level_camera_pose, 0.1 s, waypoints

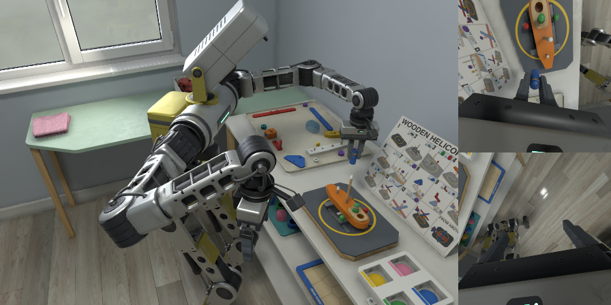R 34 578 524, 0 100 0, -34 0 -94, 110. L 391 690 966, 0 100 0, -99 0 13, 18. Base. Camera 917, -2 57 82, 100 4 0
R508644381500600500466500406110 L598672491500600500401500513018 B500500500

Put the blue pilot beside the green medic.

R509644381 L598669478501600500400501506000
